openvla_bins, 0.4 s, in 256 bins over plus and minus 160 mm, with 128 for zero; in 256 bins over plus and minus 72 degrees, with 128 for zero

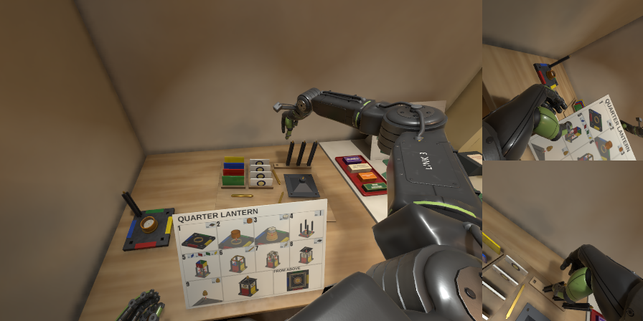R 196 -121 804, -1 75 67, -13 -66 74, 18, tips 15 24 124, 15 70 125, 6 44 74, -10 40 66, -22 39 60. L -203 332 423, 62 -58 53, 75 21 -63, 26, tips 15 -27 124, 21 -67 125, 4 -67 126, -12 -68 122, -27 -70 109. Base. Camera 680, 0 -75 -67

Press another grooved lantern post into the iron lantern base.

160 126 148 128 137 136 48 128 128 128 128 128 128 128 128 128 128 128 128 128 128 128 128 128 128 128 128 128 68 128 128 128 128 128 128 128 128 128 128 128 128 128 128 128 128 128 128
